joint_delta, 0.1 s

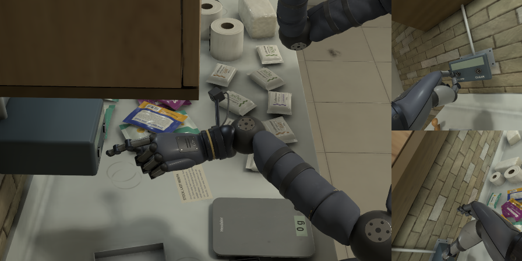R joints 49 16 -24 129 2 -95 132, 584 -129 1357, 80 60 -2, 57 -77 -30, 96, tips 15 -12 123, 21 106 124, 4 106 125, -13 107 122, -28 104 102. L joints 52 43 -62 103 -13 -67 103, 693 229 1120, 74 -8 -67, -62 -48 -62, 0, tips 33 -78 95, 29 -110 121, 5 -41 64, -10 -37 59, -22 -38 55. Torso joints 803. Camera 565 1100 1917, 1 -77 -63, -100 -2 1

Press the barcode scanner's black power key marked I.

R500500500500500500500500 L511495491483501509506500t500499500i500500500m500500500r500500500l501500500
